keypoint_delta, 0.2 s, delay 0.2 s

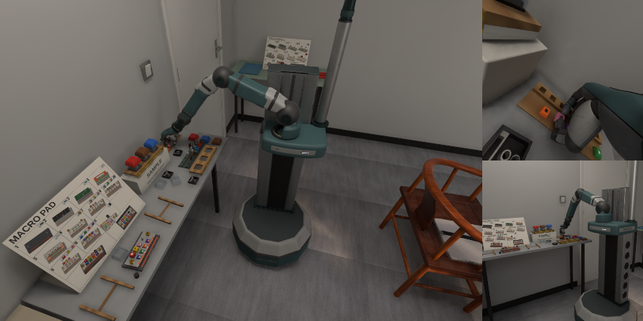R -431 924 1208, -5 100 1, -95 -5 30, 4, tips 18 33 106, 18 60 108, 7 43 70. Base. Camera 1691, 0 65 76, 100 -1 0

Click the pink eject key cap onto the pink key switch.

R501466501495499501504500498t500508497i501493497m500500495 B500500500
